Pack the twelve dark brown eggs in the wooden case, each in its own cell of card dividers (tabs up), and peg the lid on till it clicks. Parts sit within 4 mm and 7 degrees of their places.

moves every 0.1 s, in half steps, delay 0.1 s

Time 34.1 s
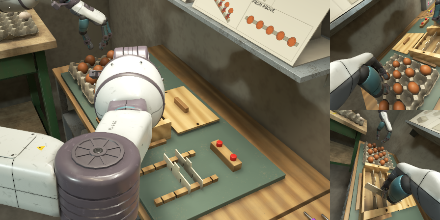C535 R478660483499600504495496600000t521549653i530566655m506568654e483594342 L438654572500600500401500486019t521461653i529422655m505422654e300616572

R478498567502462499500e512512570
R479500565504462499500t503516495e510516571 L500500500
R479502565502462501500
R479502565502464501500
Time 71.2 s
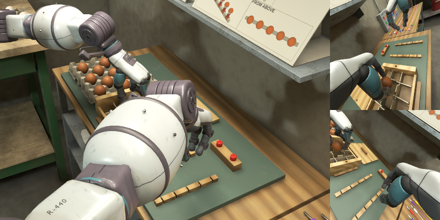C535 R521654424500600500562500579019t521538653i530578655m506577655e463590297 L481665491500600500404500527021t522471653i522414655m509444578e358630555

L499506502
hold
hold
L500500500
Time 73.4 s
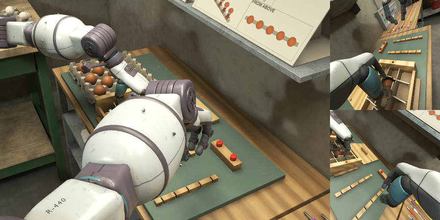C535 R521654424500600500562500579019t521538653i530578655m506577655e463590297 L481673492500600500404500526024t521473653i522412655m509445580e357634554

Lm500502509
Lm500500507
L500496500m500499505
L498474501500498500500m500500503e502482507
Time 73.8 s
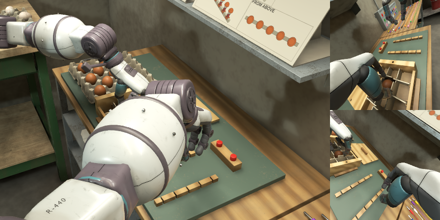C535 R521654424500600500562500579019t521538653i530578655m506577655e463590297 L481673492500600500404500526025t521474653i522410655m509446591e357634554

L492450508500496500500m500499502e499470512
L473448532500486500500e475472522
L452462555500476500500e448482532
L440482571500470500500e429492535
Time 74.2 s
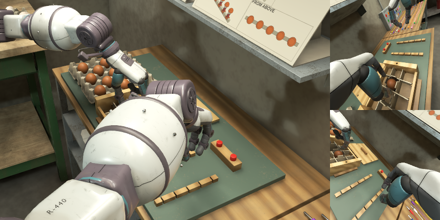C535 R521654424500600500562500579019t521538653i530578655m506577655e463590297 L476664497500600500401500517026t521474653i522410655m509445593e352629558

L434492576500466500500e423494533
L434500577500466500500e419496530
L434502576499466502500e420496526
L434500576499466502500e422492522
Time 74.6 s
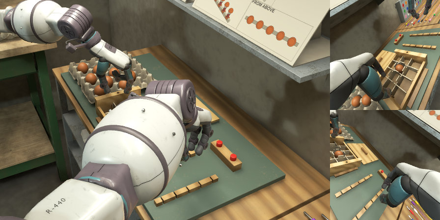C535 R521654424500600500562500579019t521538653i530578655m506577655e463590297 L462663514500600500400500492026t521474653i522410655m509445593e335628565

L434500576500466500500e422490521
L435506574502468501500
L441510567501470502500
L460518547500478500500
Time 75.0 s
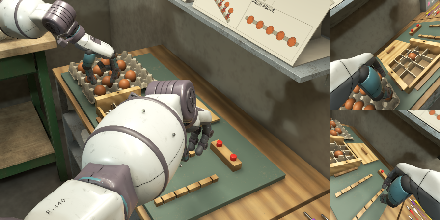C535 R521653424500600500562500579019t521538653i530578655m506577655e463590297 L448664529500600500405500469026t521474653i522410655m509445593e319627568

L479528525500488500500
L491526510
L499514504
L500506500
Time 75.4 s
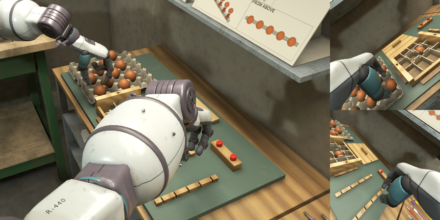C535 R521654424500600500562500579019t521538653i530578655m506577655e463590297 L445668532500600500407500464026t521474653i522410655m509445593e315628568

L500504500
L500502500
hold
hold
L502516499t500502500i499498500
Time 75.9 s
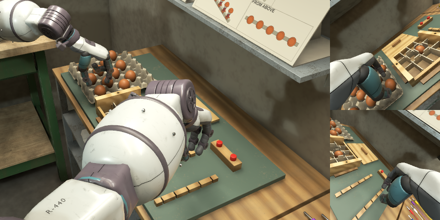C535 R521654424500600500562500579019t521538653i530578655m506577655e463590297 L445669532500600500407500464026t521474653i522410655m509445593e315629568

L504534499
L504540499e501510496
L502534501
L500520500
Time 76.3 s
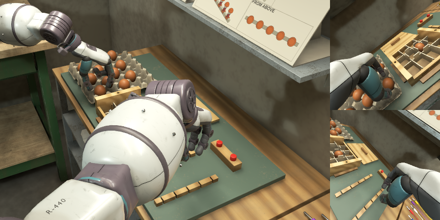C535 R521654424500600500562500579019t521538653i530578655m506577655e463590297 L446675532500600500407500464028t521475653i522408655m509445593e315631567

hold
hold
hold
Lt500498500i500503500
Lt500494500i501506500
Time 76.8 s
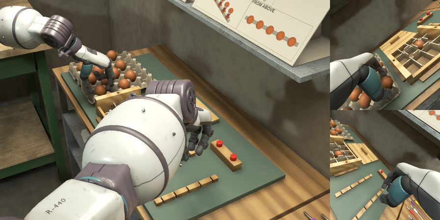C535 R521654424500600500562500579019t521538653i530578655m506577655e463590297 L446677532500600500407500464028t521475653i522409655m509445593e314631567

Li501506500
Lt500495500i501506500
Lt500501500i500502500
Lt500497499i500506498m500500499
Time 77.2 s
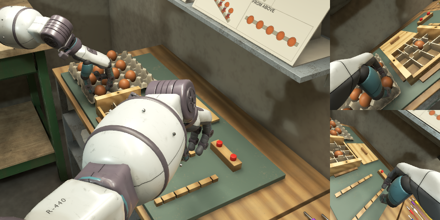C535 R521654424500600500562500579019t521538653i530578655m506577655e463590297 L446677532500600500407500464022t521471653i522412655m509445593e314631567

Lt501493499i501510498m500501496
Lt501489498i502512498
Lm500500496
Lm500500496
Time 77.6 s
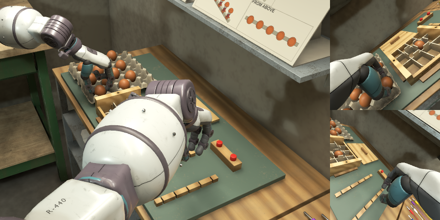C535 R521654424500600500562500579019t521538653i530578655m506577655e463590297 L446677532500600500407500464019t521470653i523414655m509446589e314631567

Lm500500496
Lm500500496
Li501512497m500500496
L500496500
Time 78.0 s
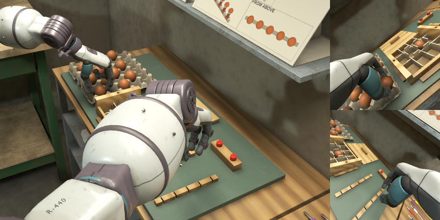C535 R521654424500600500562500579019t521538653i530578655m506577655e463590297 L446677532500600500407500464019t521470653i523414655m509446583e314631567

L500472500m500500496
L502442499
L512424487499508502500
L526424472501516502500t501489498i501510498m500498498
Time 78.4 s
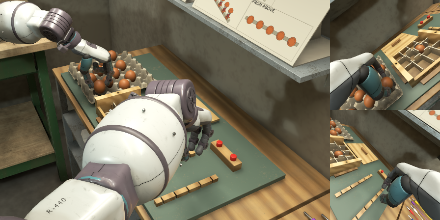C535 R521653424500600500562500579019t521538653i530578655m506577655e463590297 L447667531500600500406500466020t521470653i522415655m509446580e317628568

L542450458502526501500e554480498
L553482448500534500500e558492493
L557500441498536499500e561502487
L557500441498536499500
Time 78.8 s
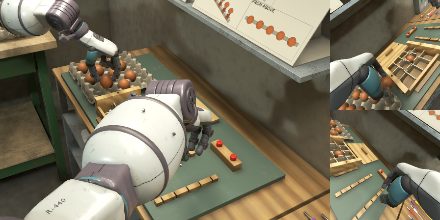C535 R521654424500600500562500579019t521538653i530578655m506577655e463590297 L457661521499600500401499487021t521470653i522415655m509444578e329626567

L557498443500536500500
L557500443500536500500
L555502442498536499500
L552506446498534499500e558502478
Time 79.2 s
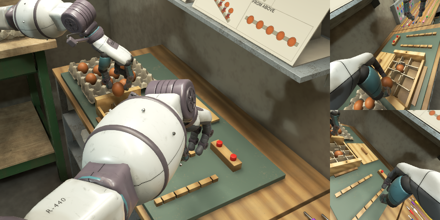C535 R521654424500600500562500579019t521538653i530578655m506577655e463590297 L469661509499600500401499514021t521470653i522415655m509444578e343627562

L538516460501524498500e540504484
L523526477501514498500
L509526490
L502514499
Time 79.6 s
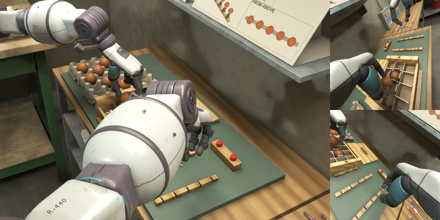C535 R521654424500600500562500579019t521538653i530578655m506577655e463590297 L475665503499600501403499526021t521470653i522415655m509444578e349629560

hold
L498504499
L500502500
hold
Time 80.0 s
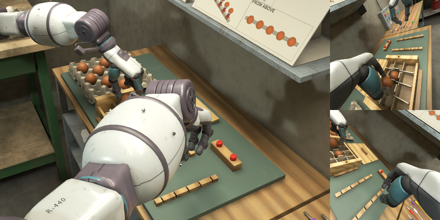C535 R521654424500600500562500579019t521538653i530578655m506577655e463590297 L475666503500600500403500526021t521470653i522415655m509444578e349629559

hold
hold
L500514500498502499500
L499528502
L499536502
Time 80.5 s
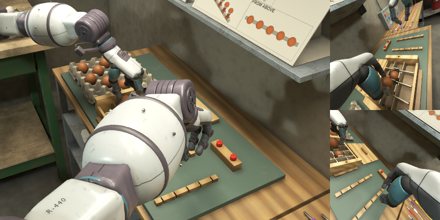C535 R521654424500600500562500579019t521538653i530578655m506577655e463590297 L475668503500600500404500527021t521470653i522415655m509444578e348631559

L502532501
L500520500
hold
L500498500
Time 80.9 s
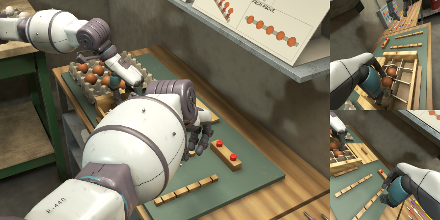C535 R521654424500600500562500579019t521538653i530578655m506577655e463590297 L475674503500600500404500527021t521470653i522415655m509444578e348633559

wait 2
Lt501493499i501507499
Lt500498500i500502500
L500500500t500501500i500499500
hold
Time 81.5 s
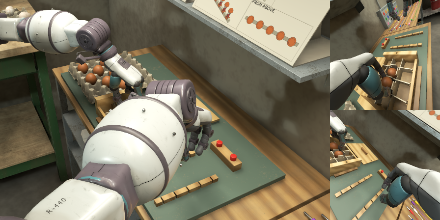C535 R521654424500600500562500579019t521538653i530578655m506577655e463590297 L475673503500600500404500527022t521471653i522414655m509444578e348633559

Lt500501500i500499500
hold
Lt500503500i499497500m500501504
Lt500502500m500501507
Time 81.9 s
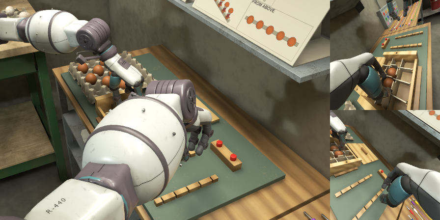C535 R521654424500600500562500579019t521538653i530578655m506577655e463590297 L475674503500600500404500527023t521472653i522413655m509444578e348633559

Li500498500m500500507
Lm500500508
L500492500m500500507
L499468502m500500503
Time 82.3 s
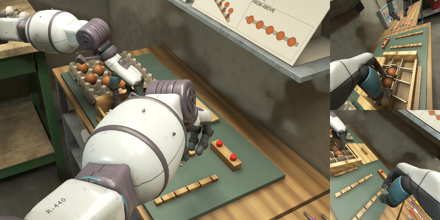C535 R521654424500600500562500579019t521538653i530578655m506577655e463590297 L475673503500600500404500527026t521474653i522410655m509445588e348633559

L499450512500494500500m500500502
L492450537500482500500m500500502e485470517
L488466561500474500500
L486482575500468500500m500501502
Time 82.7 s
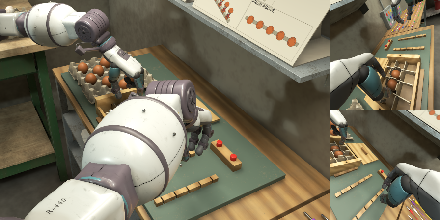C535 R521654424500600500562500579019t521538653i530578655m506577655e463590297 L474664508500600500402500519026t521474653i522410655m509445592e345628561

L486498577500466500500
L486500577500466500500
L486502575502466501500
L486500575502466501500e472490511
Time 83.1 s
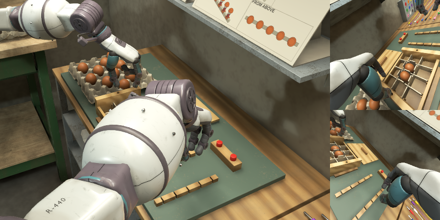C535 R521654424500600500562500579019t521538653i530578655m506577655e463590297 L471663524500600499400500494025t521474653i522410655m509446593e338628564

L486500575502466501500e472490511
L486502575502468501500e477494508
L487512563502472501500e480500505
L492522544500480500500
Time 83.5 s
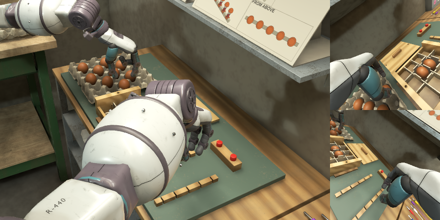C535 R521654424500600500562500579019t521538653i530578655m506577655e463590297 L468664540500600500404500471025t521474653i522410655m509446593e333626566

L496528524500488500500
L497524510
L499512502
hold
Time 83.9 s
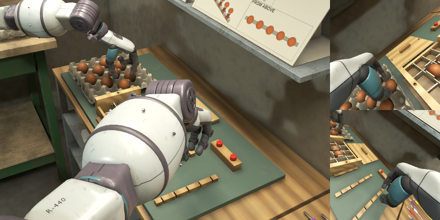C535 R521654424500600500562500579019t521538653i530578655m506577655e463590297 L467668545500600499407500464025t521474653i522410655m509446593e332628565

L501502498
L500502500
hold
hold
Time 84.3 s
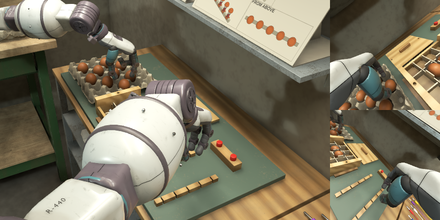C535 R521654424500600500562500579019t521538653i530578655m506577655e463590297 L467669545500600500407500464025t521474653i522410655m509446593e332628565

hold
L502516501t500501500i499499500
L502532501t500502500i499498500
L501540498
L501532498
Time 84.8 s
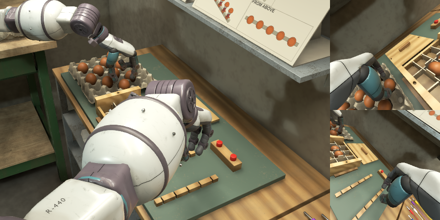C535 R521654424500600500562500579019t521538653i530578655m506577655e463590297 L467673545500600500407500464027t521475653i522409655m509446593e331631565

L500520500
hold
L500500500
hold
Lt501497500i501504500
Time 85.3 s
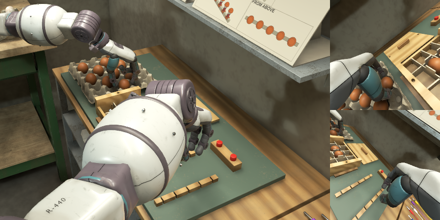C535 R521654424500600500562500579019t521538653i530578655m506577655e463590297 L467677544500600500407500464028t521475653i522408655m509446593e331632564

Lt501494500i501507500
Lt500494500i501507500
Lt500495500i501507500
Lt500498499i500504499
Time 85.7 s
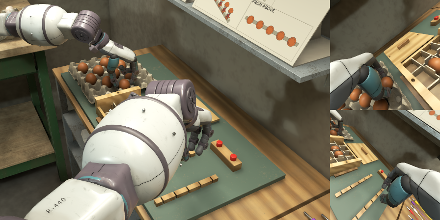C535 R521654424500600500562500579019t521538653i530578655m506577655e463590297 L467677545500600500407500464021t521471654i523414656m509446593e331632564

Lt501494499i501508498m500500497
Lt501490498i501511497m500501496
Lt501489498m500501496
Lt501488498i502511498m500500496
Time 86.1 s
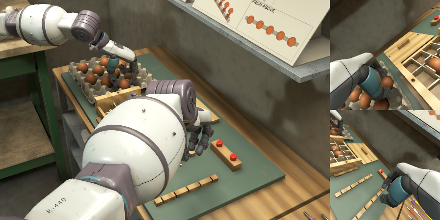C535 R521654424500600500562500579019t521538653i530578655m506577655e463590297 L467677545500600500407500464020t521471653i523415655m509447589e331632564

Lm500500496
Lm500500496
Lm500500496
hold
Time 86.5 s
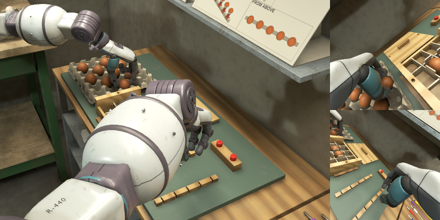C535 R521654424500600500562500579019t521538653i530578655m506577655e463590297 L467677545500600500407500464020t521471653i523415655m509446584e331632564

L500496500m500500496
L500472500
L501444498e508472508
L508424486502508501500m500499498e516464509
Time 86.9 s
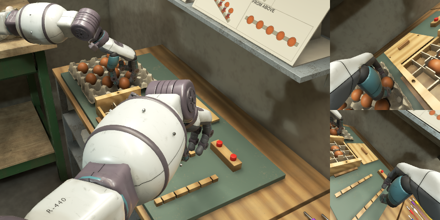C535 R521654424500600500562500579019t521538653i530578655m506577655e463590297 L467671545500600500407500464020t521471653i523415655m509446581e332629565

L514426471500516500500e524468504
L525450453500524500500e534480497
L532482442500530500500e537494491
L536500435499534502500
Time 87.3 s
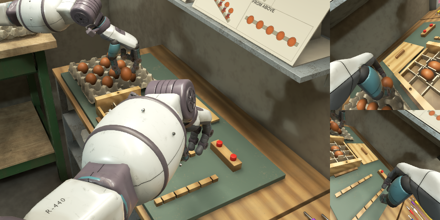C535 R521654424500600500562500579019t521538653i530578655m506577655e463590297 L472661535500600500402500479020t521471653i523415655m509445579e338625565

L538500436500536500500
L536498435500536500500
L534500435498536499500
L535500433498536499500e546500481
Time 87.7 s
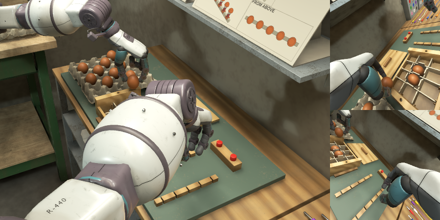C535 R521654424500600500562500579019t521538653i530578655m506577655e463590297 L480661522500600501400500506020t521471653i523415655m509445579e348626561

L536502435500534500500e547498479
L536500435500534500500e550498476
L536498435498534499500e550502474
L534500437498534499500e551502472
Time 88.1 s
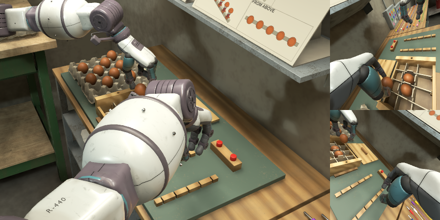C535 R521654424500600500562500579019t521538653i530578655m506577655e463590297 L487661508500600501405500531020t521471653i523415655m509445579e358626556

L530506442500532500500
L523516459500522500500
L515528475498514499500
L505524489
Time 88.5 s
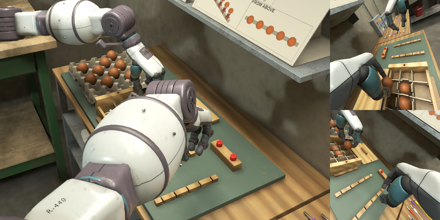C535 R521654424500600500562500579019t521538653i530578655m506577655e463590297 L492664498500600500412499547020t521471653i523415655m509445579e366628551

L501514498
hold
L500504500
hold
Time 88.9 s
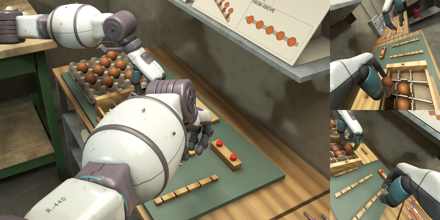C535 R521653424500600500562500579019t521538653i530578655m506577655e463590297 L493666498500600500412500547020t521471653i523415655m509445579e366629551

Lt502489498m500499499
hold
hold
L498512499
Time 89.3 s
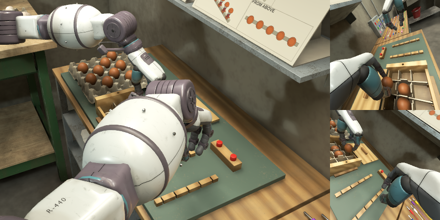C535 R521654424500600500562500579019t521538653i530578655m506577655e463590297 L493666498500600500412500547021t522471653i523415655m509444578e366629551

L498524499502500501500
L498532499
L500530500
L500530500
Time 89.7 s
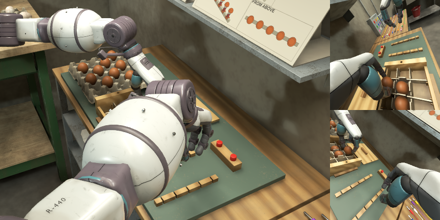C535 R521654424500600500562500579019t521538653i530578655m506577655e463590297 L492672498500600501412499547021t522471653i523415655m509444578e365632550

L500526500
L500518500
hold
hold
